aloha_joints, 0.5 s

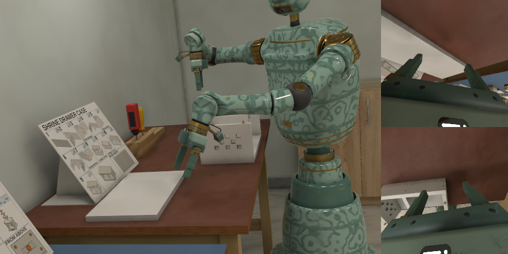R joints 85 75 -55 129 155 -140 140, 363 -335 1050, 0 0 -100, -53 -85 0, 84. L joints 74 21 -51 51 69 -79 -146, 736 242 887, 48 -6 -87, 15 99 1, 100. Torso joints 292. Base. Camera 1249 1474 1297, -40 -89 -21, -90 43 -11
[1.287, 0.361, -0.886, 0.886, 1.207, -1.387, -2.542, 0.91, 1.476, 1.312, -0.954, 2.244, 2.699, -2.444, 2.444, 0.76, 0.292, 0.000, 0.000, 0.000]

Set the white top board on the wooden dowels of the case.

[1.287, 0.361, -0.885, 0.882, 1.207, -1.383, -2.547, 0.91, 1.477, 1.309, -0.956, 2.243, 2.699, -2.445, 2.447, 0.76, 0.292, 0.004, 0.054, -0.091]
